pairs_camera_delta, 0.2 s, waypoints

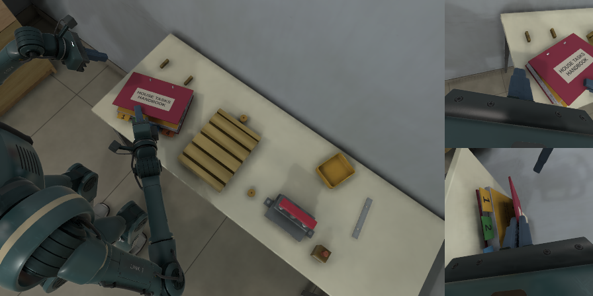R -264 -117 959, -27 -83 49, 13 -53 -84, 4. L -374 -284 957, 58 -6 81, 46 84 -27, 0. Base. Camera 1755, 6 -33 -94

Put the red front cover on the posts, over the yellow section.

R: position x=+0 y=+1 z=+2 rotation rx=-5.1 ry=-1.4 rz=+0.1 grip=+28 | L: position x=+0 y=+0 z=+0 rotation rx=+0.3 ry=+0.4 rz=-0.1 grip=+1 | base forward=+0 left=+0 turn_left=+0.0
